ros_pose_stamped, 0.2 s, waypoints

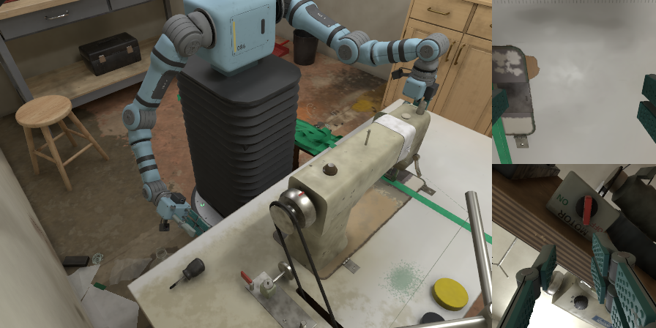R 352 -442 717, 100 3 7, 2 78 -62, 36. L 552 232 872, 0 0 -100, 0 100 0, 120. Camera 894 -698 1509, -56 46 -68, 65 76 -3
right_pose: {position: {x: 0.3523, y: -0.4424, z: 0.7174}, orientation: {x: -0.233, y: 0.640, z: -0.233, w: 0.694}}
right_gripper: {position: 0.0361}
left_pose: {position: {x: 0.5523, y: 0.2319, z: 0.8715}, orientation: {x: 0.000, y: 1.000, z: 0.000, w: 0.000}}
left_gripper: {position: 0.1200}

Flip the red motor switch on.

right_pose: {position: {x: 0.3543, y: -0.4497, z: 0.6888}, orientation: {x: -0.215, y: 0.672, z: -0.213, w: 0.676}}
left_pose: {position: {x: 0.5522, y: 0.2320, z: 0.8715}, orientation: {x: 0.000, y: 1.000, z: 0.000, w: 0.000}}
